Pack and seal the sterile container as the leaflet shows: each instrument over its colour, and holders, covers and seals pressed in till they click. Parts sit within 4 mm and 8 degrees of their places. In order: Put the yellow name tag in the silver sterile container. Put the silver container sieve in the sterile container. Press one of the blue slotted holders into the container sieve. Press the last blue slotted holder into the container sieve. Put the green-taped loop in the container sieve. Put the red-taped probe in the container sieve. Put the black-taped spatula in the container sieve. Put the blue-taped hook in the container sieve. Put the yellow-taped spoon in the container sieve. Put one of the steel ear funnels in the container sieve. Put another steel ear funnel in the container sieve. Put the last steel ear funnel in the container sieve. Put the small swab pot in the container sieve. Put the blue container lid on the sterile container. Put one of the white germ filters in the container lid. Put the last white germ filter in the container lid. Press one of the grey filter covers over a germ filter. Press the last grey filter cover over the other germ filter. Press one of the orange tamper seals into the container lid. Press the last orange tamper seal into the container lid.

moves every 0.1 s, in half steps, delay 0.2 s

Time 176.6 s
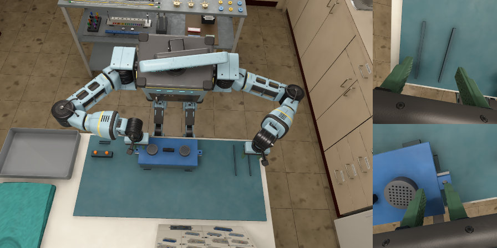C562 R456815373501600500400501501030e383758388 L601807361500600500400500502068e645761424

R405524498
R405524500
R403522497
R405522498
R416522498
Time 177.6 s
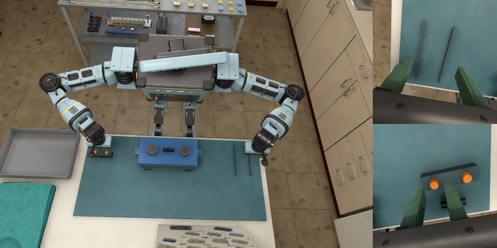C562 R412825373500600500400500501030e359760427 L601807361500600500400500502068e645761424

R504524501
R508546502
R506546502e503506490
R502534501e502504494
R500518500e501500496
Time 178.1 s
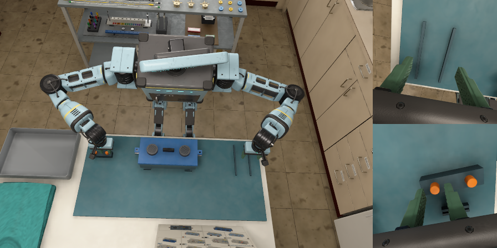C562 R413832373500600500400500501030e359762427 L601807361500600500400500502068e645761424

hold
hold
R502500501500500500477
hold
R500500500
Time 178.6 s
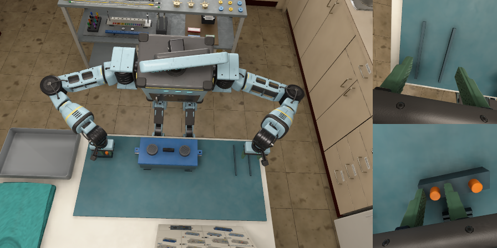C562 R413835373500600500400500501028e359762426 L601807361500600500400500502068e645761424

hold
R500496500
R500478500
R500458500
R508448500
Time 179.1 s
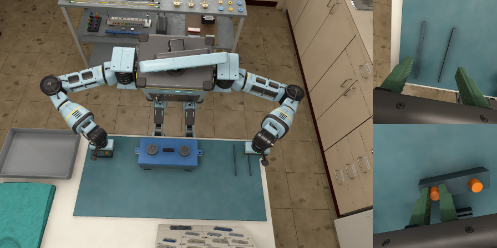C562 R413834373500600500400500501014e359762426 L601807361500600500400500502068e645761424

R521446499
R549452501
R576456501
R593458502
R599458499e544484410
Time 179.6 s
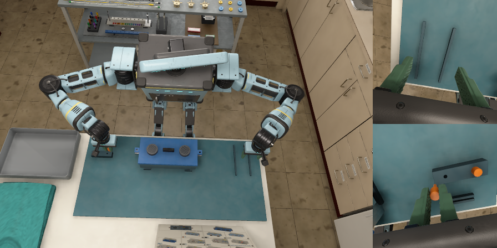C562 R420821373500600500400500501014e360759423 L601807361500600500400500502068e645761424

R601460500e553480409
R603462500e561482409
R605468503e572486409
R605472501e583484412
R607478501e587484420
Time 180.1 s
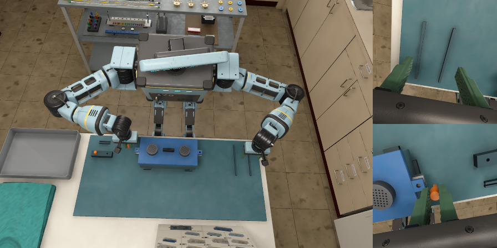C562 R448810373499600500400499501014e373756399 L601807361500600500400500502068e645760424

R610482500e596484426
R611488502501500498500e602488434
R609492502
R612496500
R612498500
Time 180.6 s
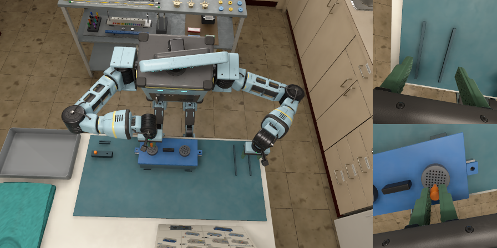C562 R478805374499600500400499501014e398751378 L601807361500600500400500502068e645761424

R610500500
R612502500e609496479
R609504502e609496487
R609506502e607500495
R610510500e605506503
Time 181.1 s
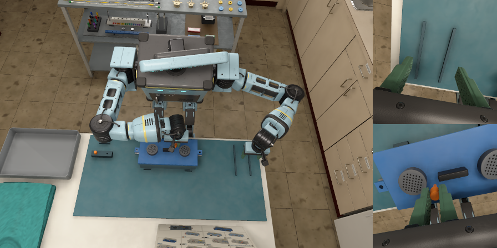C562 R508805373499600500400499501014e429751368 L601807361500600500400500502068e645761424

R606516499e601508510
R585528500e584518512
R560534499e555518510
R532524498
hold
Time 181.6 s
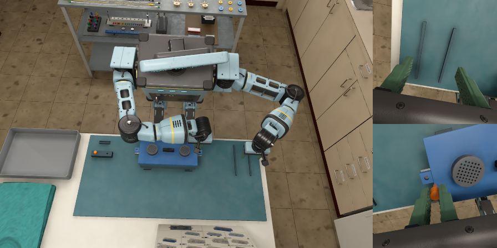C562 R534810374499600500400499501014e456752369 L601807361500600500400500502068e645761424

hold
hold
R499518496
R498532493
R498534493
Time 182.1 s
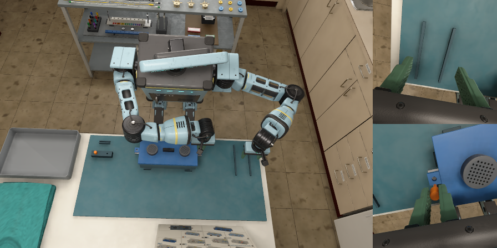C562 R537812373500600500400500501014e460754369 L601807361500600500400500502068e645761424

R501524496
R500522500
R499522502
R500522500
R500522500
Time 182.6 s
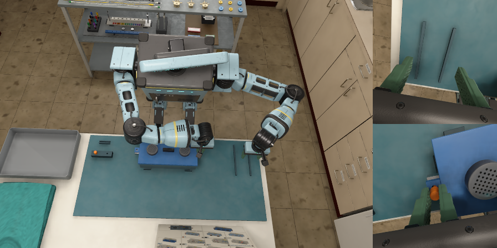C562 R537819372500600500400500501014e460758369 L601807361500600500400500502068e645761424

R499522502
R499528502
R499528502502500501500
R498528501
hold
